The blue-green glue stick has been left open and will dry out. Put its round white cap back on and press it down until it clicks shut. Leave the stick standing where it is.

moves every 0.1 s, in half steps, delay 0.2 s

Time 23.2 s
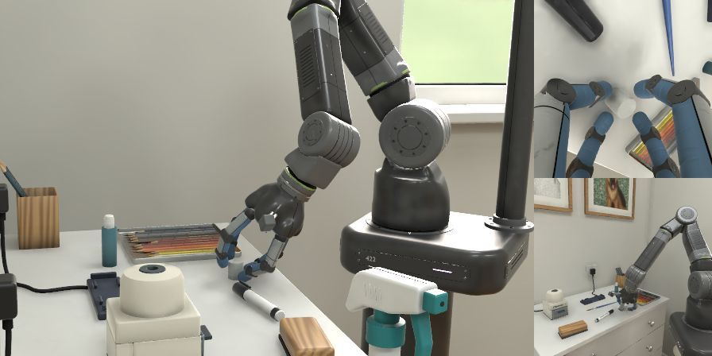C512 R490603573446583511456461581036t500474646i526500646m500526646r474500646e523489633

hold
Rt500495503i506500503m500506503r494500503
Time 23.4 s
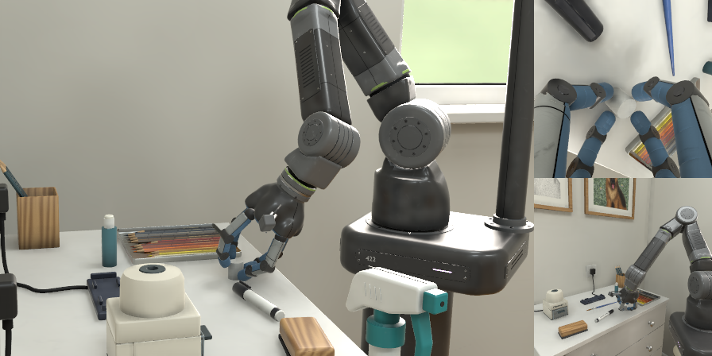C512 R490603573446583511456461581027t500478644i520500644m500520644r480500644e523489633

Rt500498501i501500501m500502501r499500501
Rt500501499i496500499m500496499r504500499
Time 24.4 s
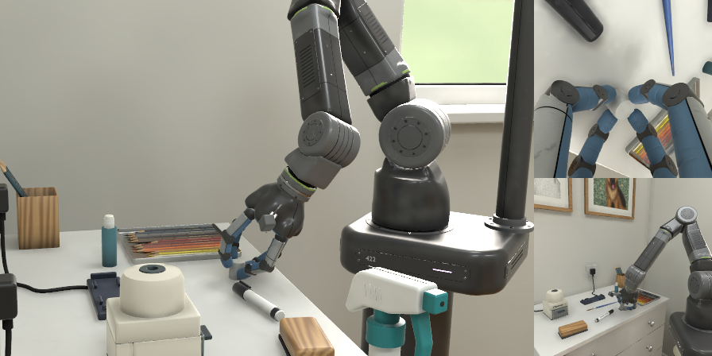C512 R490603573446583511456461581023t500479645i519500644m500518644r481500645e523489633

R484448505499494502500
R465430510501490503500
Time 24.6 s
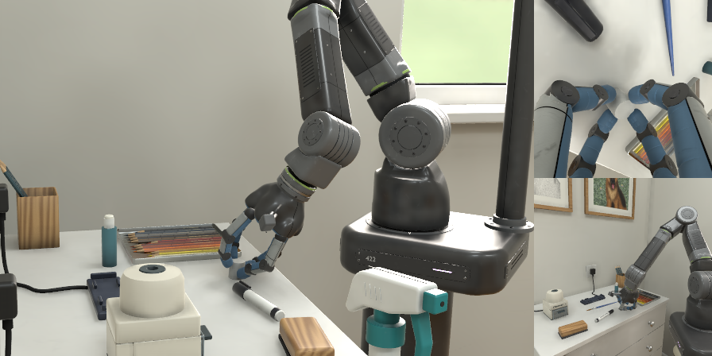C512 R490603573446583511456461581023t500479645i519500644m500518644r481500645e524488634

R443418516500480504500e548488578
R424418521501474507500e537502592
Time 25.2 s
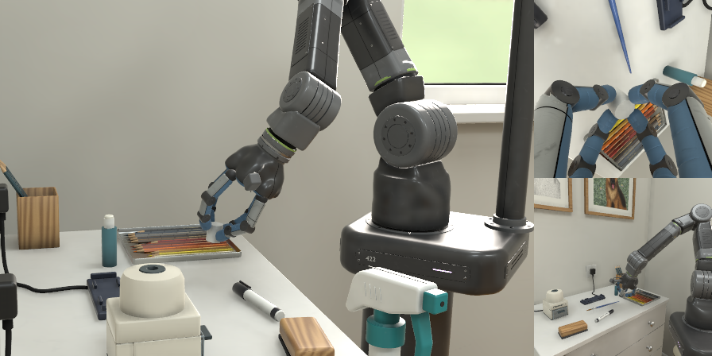C512 R477586576442581502446459574023t500479645i519500644m500518644r481500645e533487651

R475490507501492503500
R489496503
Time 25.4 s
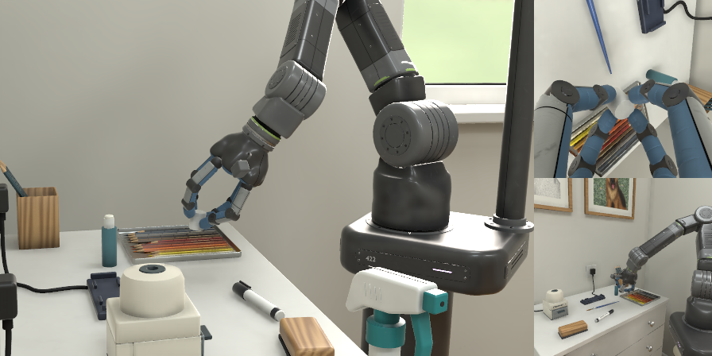C512 R472583577440580499442458570023t500479645i519500645m500518644r481500645e533488655

hold
hold
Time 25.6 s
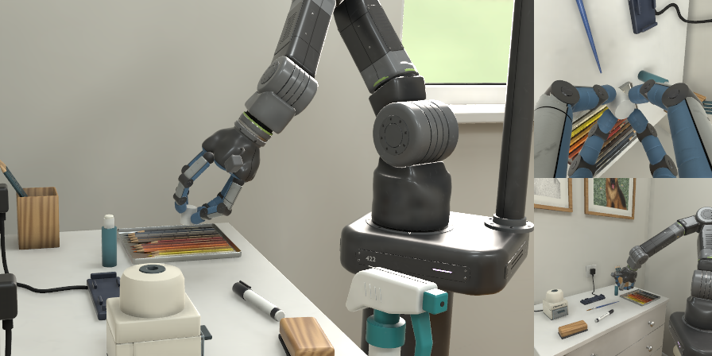C512 R470582578440580497441458569023t500479645i519500645m500518644r481500645e533489656

hold
R492494502499498502500
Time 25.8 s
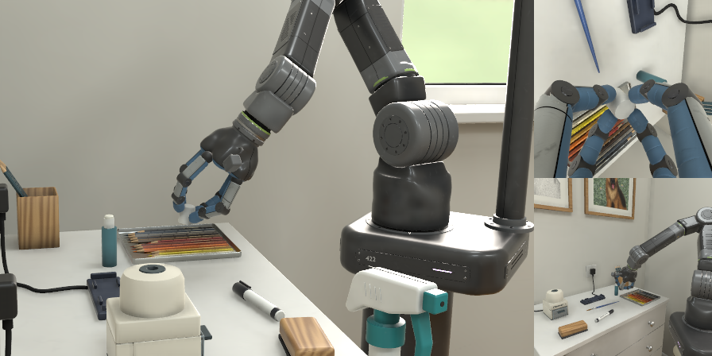C512 R469582578440580497441457569023t500479645i519500645m500518644r481500645e533489656

R478488506499494502500
R451482514500488504500
R425478519499480506500
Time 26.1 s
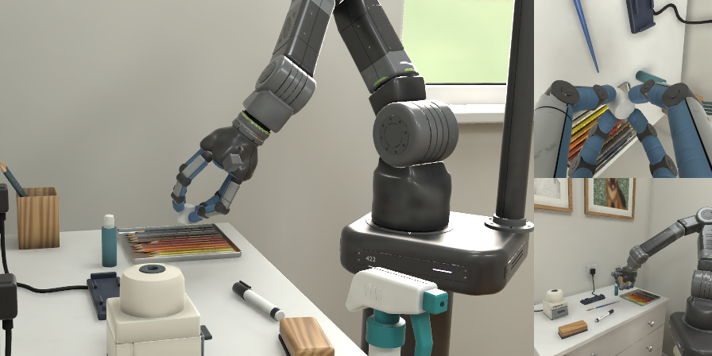C512 R468581578439579497441457568023t500479645i519500645m500518644r481500645e533489657

R396478526499474506500e486536549
R378480532498470508500e476546555
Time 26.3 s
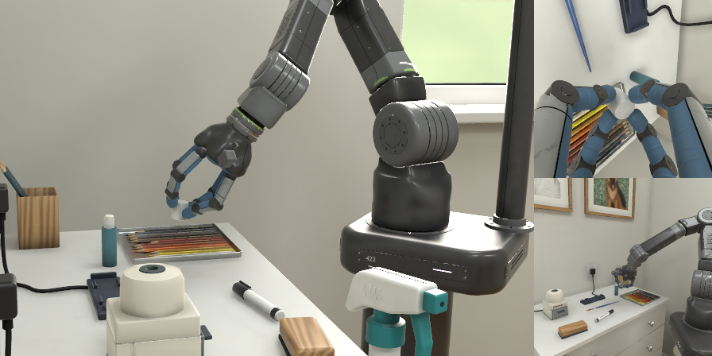C512 R463580579438579494438456565023t500479645i519500645m500518644r481500645e533490659

R376490533500470509500e467550550
R386502532500474509500i495501498
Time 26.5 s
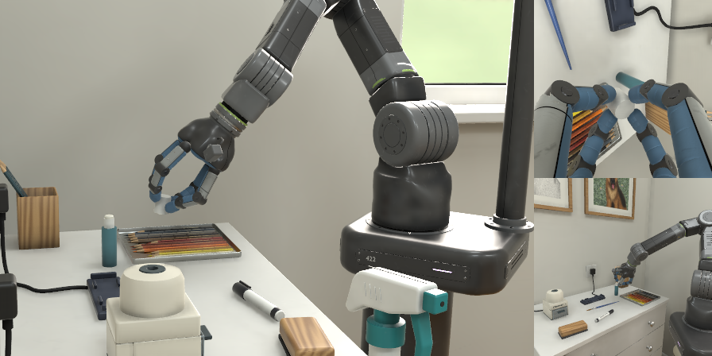C512 R454578581438578489434456561023t500479645i519500645m500518644r481500645e531493664

R417516522499482506500
R446522513
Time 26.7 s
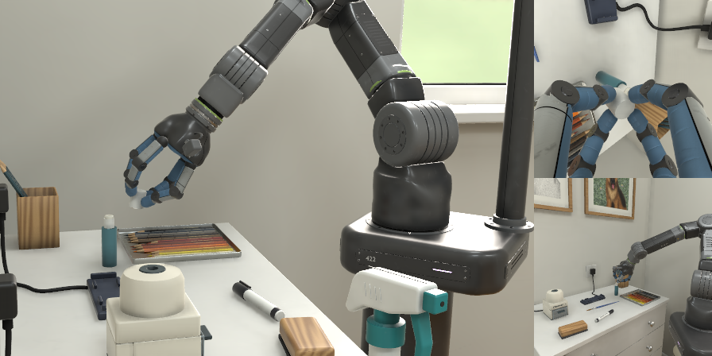C512 R444578584437576484430454555023t500479645i519500645m500518644r481500645e529497667

R475518507499496502500i495500498
hold
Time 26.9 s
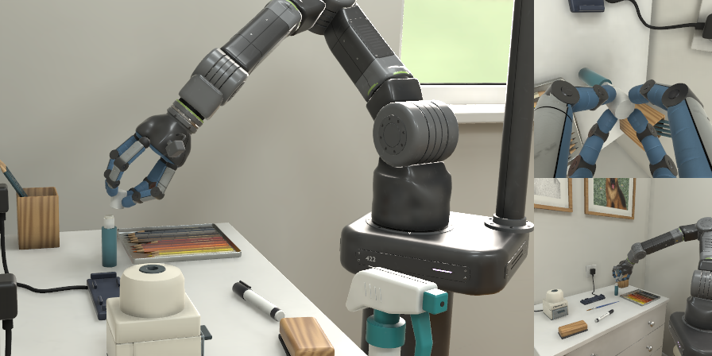C512 R439579585437575481429454553023t500479645i519500645m500518644r481500645e526500668

hold
hold
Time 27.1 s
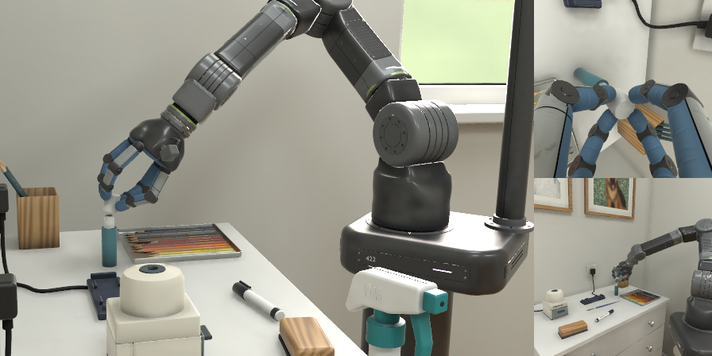C512 R438580586437575480429453552023t500479645i519500645m500518644r481500645e526501669

hold
R501502498
R501506498503500499500
R501510498
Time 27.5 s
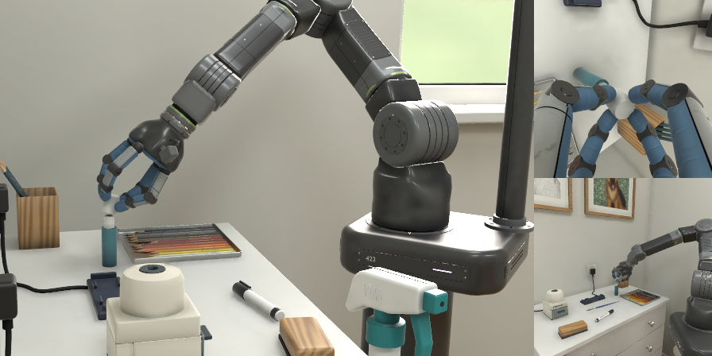C512 R438580586437575480429453552023t500479645i519500645m500518644r481500645e526501669

R500512500
R500510500
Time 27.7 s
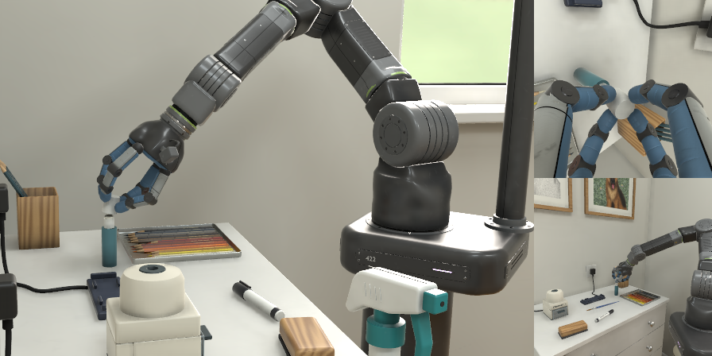C512 R438581585437575481428453552023t500479645i519500645m500518644r481500645e525501668

R500510500
hold
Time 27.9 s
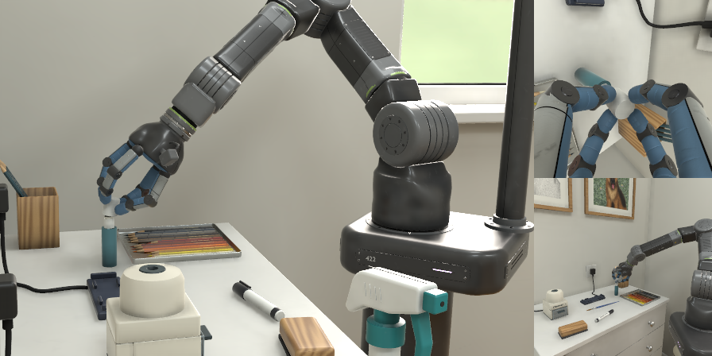C512 R438582586437575481428453552023t500479645i519500645m500518644r481500645e525501668

R498506499
R498506499501500498500
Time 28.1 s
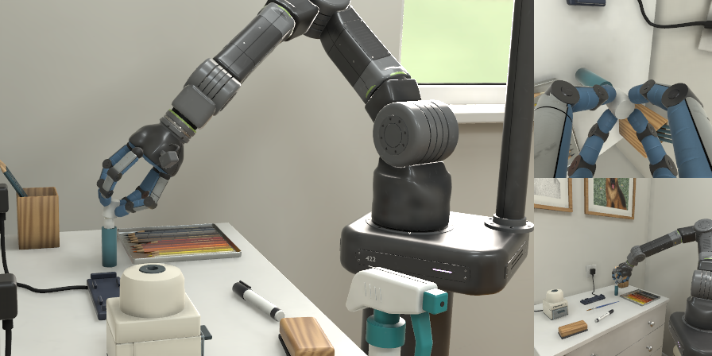C512 R438583586437575481428453552023t500479645i519500645m500518644r481500645e524501668

R497506498500500496500
R496506500503500490500
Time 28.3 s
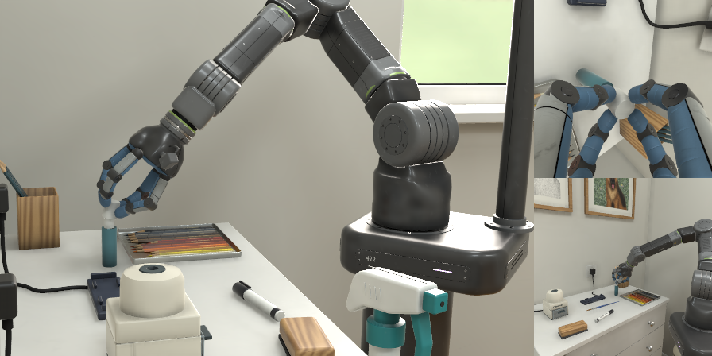C512 R437583585437576481428453552023t500479645i519500645m500518644r481500645e524501668

R494506499504500484500
R494506499507500479500
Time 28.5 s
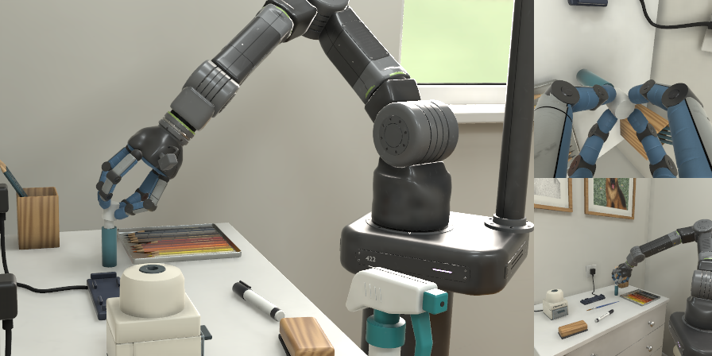C512 R437584585439577482428454552023t500479645i519500645m500518644r481500645e523502667

R492508498508500474500
R494510499507500476500
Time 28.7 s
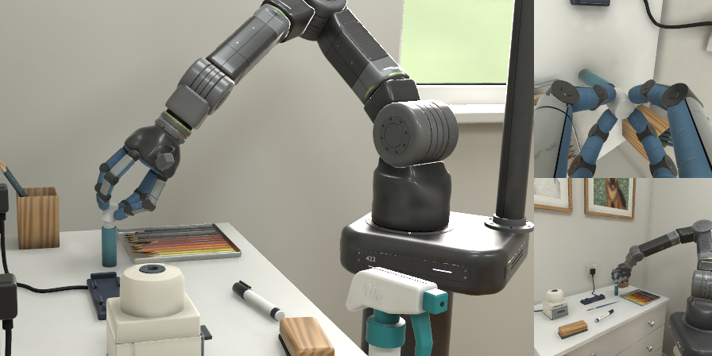C512 R437584585443580483425457551023t500479645i519500645m500518644r481500645e522503667

R495514497505500482500r504501499
R498512499504500489500
